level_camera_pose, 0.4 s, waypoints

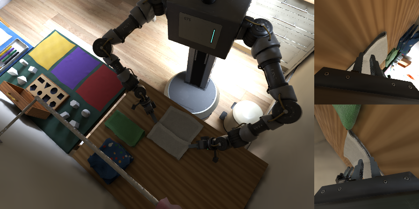R -102 1134 352, 38 66 -65, -18 74 65, 20. L 117 1133 184, -71 71 4, -71 -70 -11, 20. Base. Camera 1949, -7 93 37, 100 8 0
R475784338538566435482574565020 L529783296429571504429430489020 B500500500

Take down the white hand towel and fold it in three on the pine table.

R474784338538566436482574565020
